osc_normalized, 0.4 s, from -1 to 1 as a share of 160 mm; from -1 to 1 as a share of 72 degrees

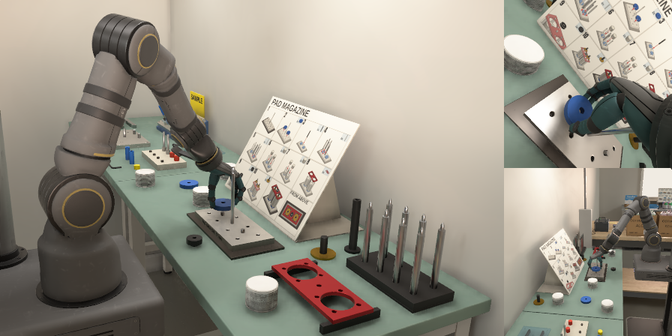R 433 231 907, 0 0 -100, 99 13 0, 47, tips 13 5 105, 20 66 105, 5 65 105. Base. Camera -48 -817 1340, 45 85 -29, 89 -46 3

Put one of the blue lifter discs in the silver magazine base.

[0.002, 0.011, -0.042, -0.006, -0.004, 0.000, 0.19, 0.000, 0.000, 0.000, 0.000, 0.000, 0.000, 0.000, 0.000, 0.000, 0.000, 0.000, 0.000]
